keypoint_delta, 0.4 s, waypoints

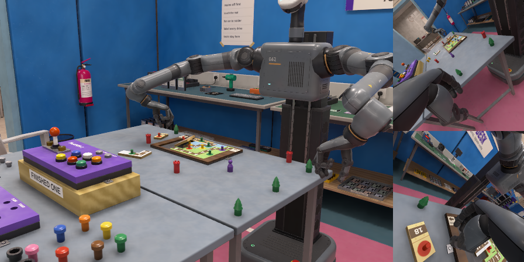R -161 427 1804, 21 98 -4, 97 -21 13, 21, tips 17 28 124, 25 65 124, 6 64 124, -13 40 66. L 396 391 1008, -1 100 0, 65 1 -76, 34, tips 17 -21 123, 26 -72 125, 6 -72 125, -13 -40 66. Base. Camera 511, 0 25 97, 100 0 0

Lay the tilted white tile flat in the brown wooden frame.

R548529432571478460554465471t500501500i500500500m500501500r500501499 L499500500503501496497501503t500500500i500500500m500500500r500500499 B500500500
